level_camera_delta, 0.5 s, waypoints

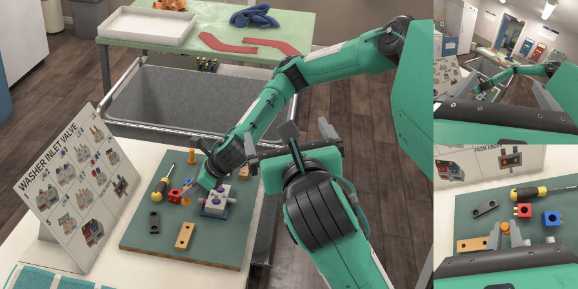R -54 926 1093, -61 78 12, 20 0 98, 16. L 126 433 661, -8 7 99, 97 -21 9, 110. Base. Camera 1028, 2 57 82, 100 -4 0

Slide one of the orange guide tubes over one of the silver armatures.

R591457572500484500495 L500500501500500500500 B500500500
